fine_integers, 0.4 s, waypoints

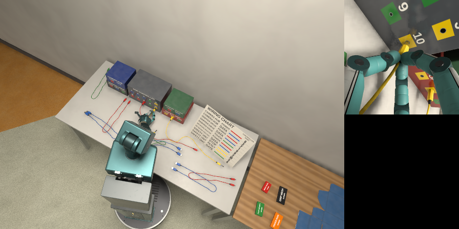R 572 22 856, 88 -31 -35, -12 -87 47, 3, tips 0 -11 152, 6 4 151, -9 5 152. Base. Camera -265 -141 2449, 47 0 -88, 15 -99 8
57222,2205,85629,22366,2143,14190,268,0,-1117,15184,640,369,15092,-897,518,15188,0,0,0

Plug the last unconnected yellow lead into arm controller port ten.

58599,1662,85622,22355,2130,14202,0,0,-573,14923,36,17,14753,-50,20,14742,2,0,-1
